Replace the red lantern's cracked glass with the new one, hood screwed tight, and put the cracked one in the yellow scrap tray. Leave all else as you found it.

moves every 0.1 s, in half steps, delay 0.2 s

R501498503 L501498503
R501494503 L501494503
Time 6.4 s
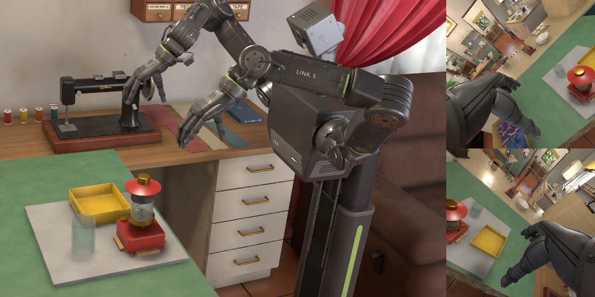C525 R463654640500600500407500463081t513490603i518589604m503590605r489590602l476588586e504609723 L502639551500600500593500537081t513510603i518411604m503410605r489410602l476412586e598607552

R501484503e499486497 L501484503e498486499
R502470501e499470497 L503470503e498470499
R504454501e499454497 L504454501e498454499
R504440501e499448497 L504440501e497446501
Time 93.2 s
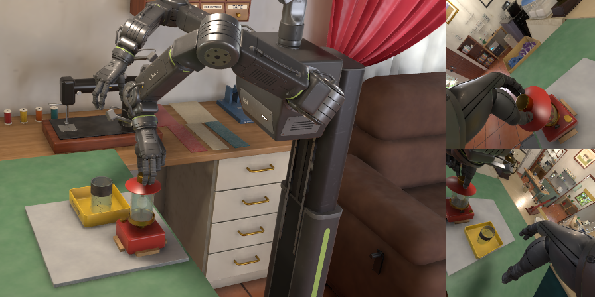C525 R438662651500600500441500420078t513494605i520585605m505584605r492534555l482532550e472615742 L469683586500600500453500589038t512486605i520436605m506436606r491466555l482467550e507591576

hold
hold
hold
L503500497
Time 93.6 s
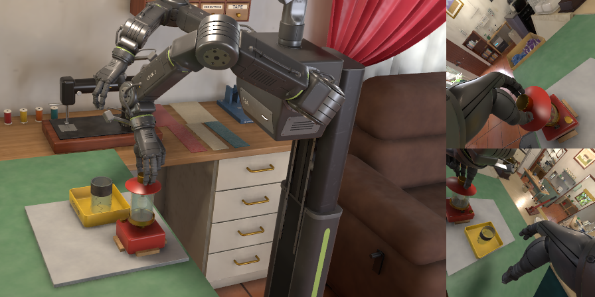C525 R438662651500600500441500420078t513494605i520585605m505584605r492534555l482532550e472615742 L469683586501600500452500588038t512486605i520436605m506436606r491466555l482467550e507592576

L506500496
hold
hold
L503500499
hold
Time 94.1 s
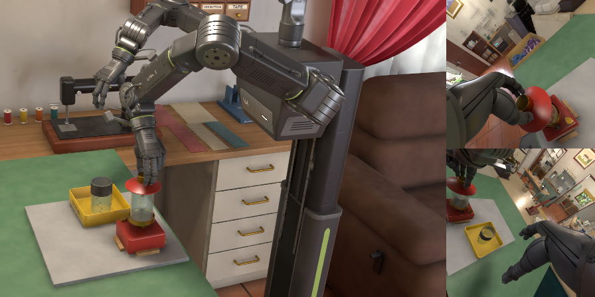C525 R438662651500600500441500420078t513494605i520585605m505584605r492534555l482532550e472615742 L470684585501600500452500588038t512486605i520436605m506436606r491466555l482467550e507592576

Lt501498500i500501500m499503500
L503498499499502502500t501495500i500505500m499506500
L503496499499504502500t500495500
L503496499500506500500t500495500i500504500m500505500
L503498499500510500500t500500499i500504500
L503498499500518500500t501486497i500506499m500507497r500500499
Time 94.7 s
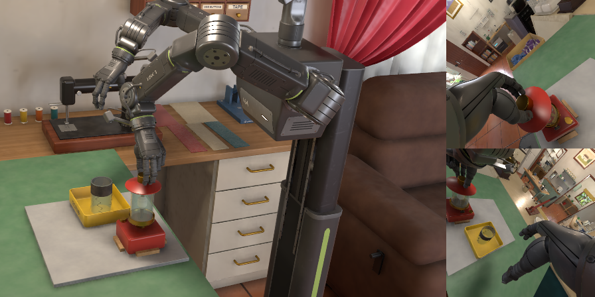C525 R438662651500600500441500420078t513494605i520585605m505584605r492534555l482532550e472615742 L469683585500600500453500588030t513483605i520440605m505441606r491466555l482467550e507591576

L504498499500530500500t503469488i499513496m500515493r500500497l501500498
L503498499500558500500t505458479i498519493m499520490
L503498499500586500500t504461481i498518493m499519491
L503498497500612500500t502468487i498515495m500517493r500500498l501500498e530476462
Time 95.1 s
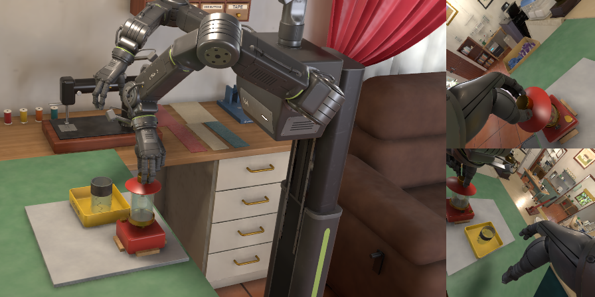C525 R438662651500600500441500420078t513494605i520585605m505584605r492534555l482532550e472615742 L469683585500600500465500594024t513480604i520443605m505443605r491466554l482467549e508590576

L506498496502626501500t501472490i498513496m502515494r500500498e539496418
L504498495502634501500t501475491i498511497m501513495r500500498l500500498e549520383
L503500497502636501500t500478493i498509498m500512496r500500498l500500498e558532368
L503500499502638501500t500484496i498506499m500509497r500500498e573556356
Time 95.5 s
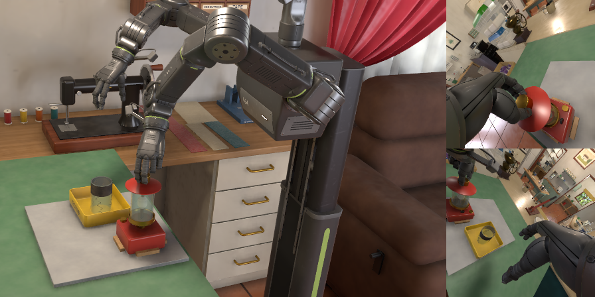C525 R438662651500600499441500420078t513494605i520585605m505584605r492534555l482532550e472615742 L469683585501600500530500595024t514480604i521443605m505443605r491466552l483467547e514588565

L503500499502638501500t499488497i498504499m500506498r500500498l500499498e590582349
L503500497501638503500t499490498i499503499m500505498r500499498e607602351
L504500495501636503500t499492498i499502499e605600380
L504500495499630502500t499489498i499504499m501506498l500499499e588574416
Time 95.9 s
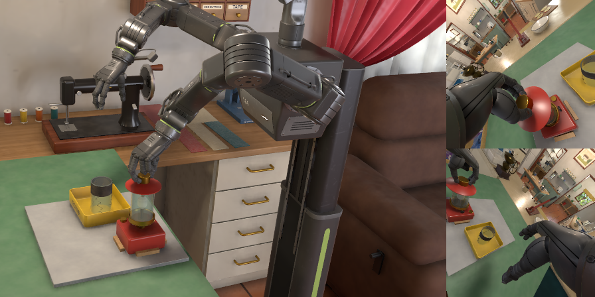C525 R438662651500600500441500420078t513494605i520585605m505584605r492534555l482532550e472615742 L469683585502600500591498542025t513480604i520443605m505443605r492466549l482467544e528599540

L503500497501622503500t499482495i499508498m500510496r500499499
L503500497502612501500t500474491i498513496m500514494e527492488
L499500496504598501500t500472489i498515495m500516493r500499499e513504492
L497498497503590503500t500473490i498515496e508550484
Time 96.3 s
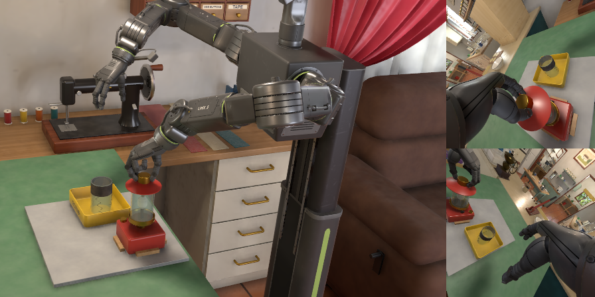C525 R438662651500600500441500420078t513494605i520585605m505584605r492534555l482532550e472615742 L470684585502600499594498467025t514479604i520442605m505442605r492465548l482466543e540606530

L499500497504590501500i498514496l500499500e501590479
L501500496502604501500t500474490m499515494
L501500496503622499500t499477492i498511497m499513495
L501500498503634499500t499480494i498509498m499511497
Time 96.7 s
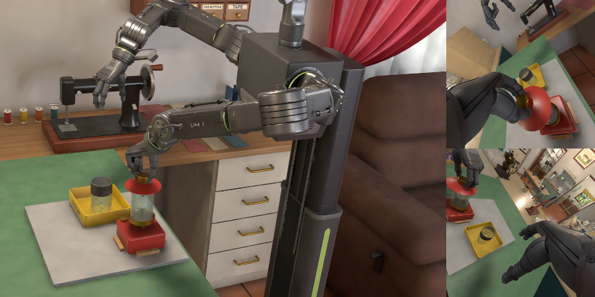C525 R438662651500600500441500420078t513494605i520585605m505584605r492534555l482532550e472615742 L469683585500600498562499422024t514479604i520442605m506442605r492464547l482465543e540617528

L501500503503638499500t498483495i499508498m500510497e416542547
L501502503503638499500t498485496i499508498e404508564
L503502503503636499500t498487496i499507498m500509497e393446588
L504502506501626496500t498488497i499508498e391386621
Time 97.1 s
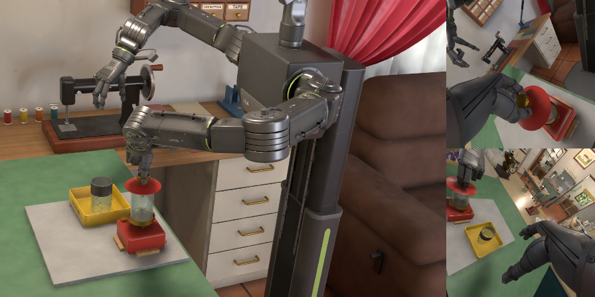C525 R438662651500600500441500420078t513494605i520585605m505584605r492534555l482532550e472615742 L469683585499600499489499401025t514479604i520442605m505442606r492464547l481465543e528625534

L502500505501614498500t498486496m500510496e393348664
L502498501497588501500t499477493i498510498m500512496e418366664
L501496498497554501500t500469489i498511497m500513495
L501498498t500468488i498513496m500514495
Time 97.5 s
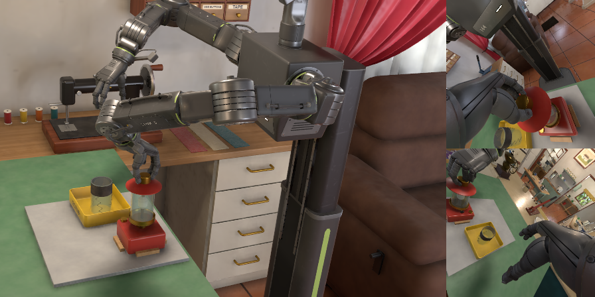C525 R438662650500600500441500420078t513494605i520585605m505584605r492534555l482532550e472614742 L470684586500600501424501435025t513481604i520444605m505444605r492464547l481465543e511604557

Lt500471489i498513496
Lt500474491i498511497m500513495
Lt499479494i498509498m500511496r500499499
Lt499484495i499507498m500509497l500500499
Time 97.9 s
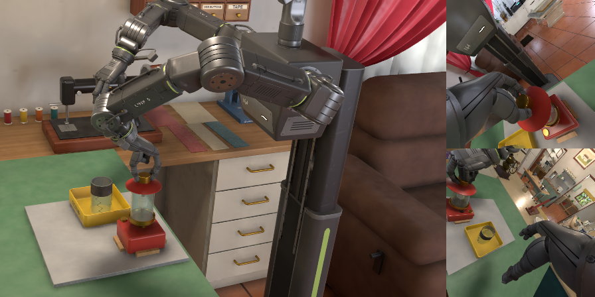C525 R438662651500600500441500420078t513494605i520585605m505584605r492534555l482532550e472615742 L470684585500600500415500448024t513480604i520443605m505443605r492464547l481465543e509600563

L502498501499498502500t500491498i499504499m500505498
Lt500499500i500501500m500501500r500501500l500500501
L500498500500492500500t500501500i500499500m500499500r500501501l500500501
L498498499501484498500t500501500i500499500m500499500
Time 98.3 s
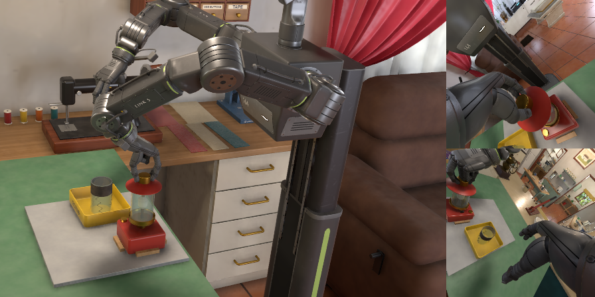C525 R438662651500600500441500420078t513494605i520585605m505584605r492534555l482532550e472615742 L470684585500600500415500447026t513480604i521442605m505442606r492464547l481465542e509600563

L499500497501464498500t500501500i500498500m500498500e515518463
L501500498500438500500t500502500i499498500m500498500e534524431
L503500497500410500500t500505500i499495500m500495500r500500501l500500501e557532401
L506500496500388500500i499494500r500501503l501502503e576536391
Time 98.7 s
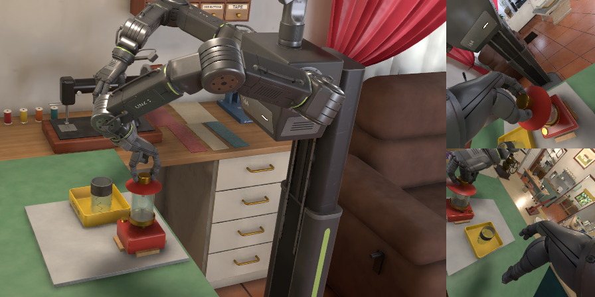C525 R438662651500600500441500420078t513494605i520585605m505584605r492534555l482532550e472615742 L469684586500600500423500437030t513482605i521439605m506440606r492465547l481465543e511602557

L506498496502378501500t500503500i500496500l501501503e588538391
L505498498501372503500t500501500i500500499m500499499r500501506l501502505e596538400
L503496499501372503500i500502500e595534414
L503496499501370503500t500499500e588518435
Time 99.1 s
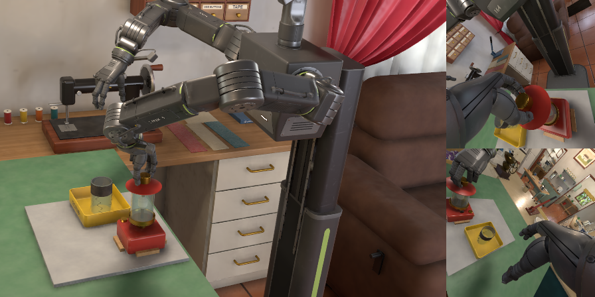C525 R438662650500600500441500420078t513494605i520585605m505584605r492534555l482532550e472615742 L469684585501600499477499403039t513486605i520434605m506435606r492465550l482466546e525607539

L502496501503382503500r500500502l500500501e566494461
L503496503503406503500
L502496505503430503500
L502498505502442501500
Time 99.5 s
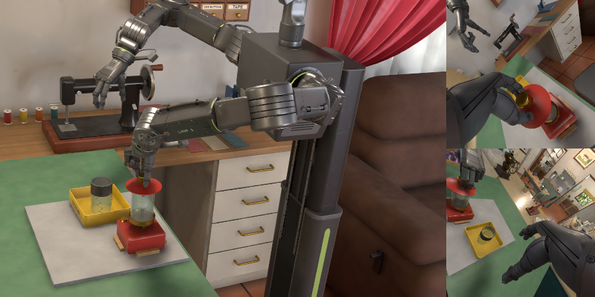C525 R438662650500600500441500420078t513494605i520585605m505584605r492534555l482532550e472615742 L469684585500600499549499413037t513486605i520436605m506435605r492466555l482467550e537607531

L502498501500444500500e481418549
L504498499500448500500e486438540
L506498500500450500500e499482510
L506498502502452501500
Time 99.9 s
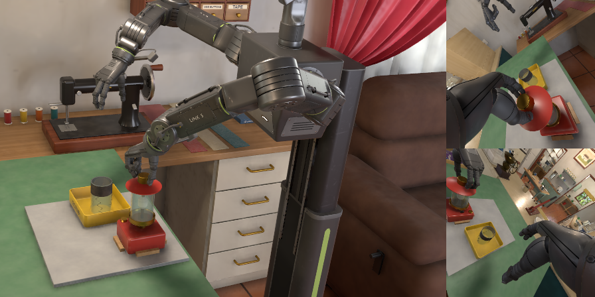C525 R438662651500600500441500420078t513494605i520585605m505584605r492534555l482532550e472615742 L469684585500600499577499436037t513485605i520436605m506435605r492466555l482467550e536593538

L503500499502450501500e518560460
L501498498499450502500
L501498498499438502500
L500498500499414502500
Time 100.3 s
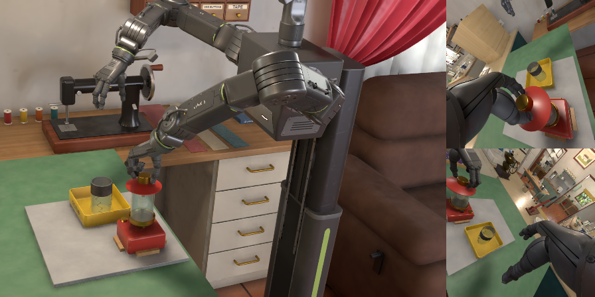C525 R438662651500600500441500420078t513494605i520585605m505584605r492534555l482532550e472615742 L470684585501600500592499461037t513485605i520436605m506435605r492466555l482467550e538600533

L502498501500390500500e452532517
L502498501500376500500
L503498503499372502500e411488567
L503500503499372502500e404450600
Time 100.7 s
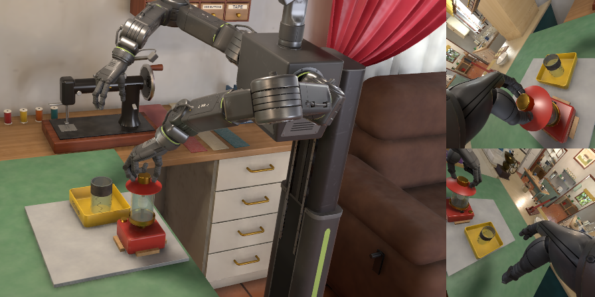C525 R438662650500600500441500420078t513494605i520585605m505584605r492534555l482532550e472615742 L469684585501600500599499513037t513485605i520436605m506435605r492466555l482467550e533606534

L503500503498372499500e403422634
L504498501496372499500e416416646
L504498501496370499500e432436642
L504498501498370499500e447458630
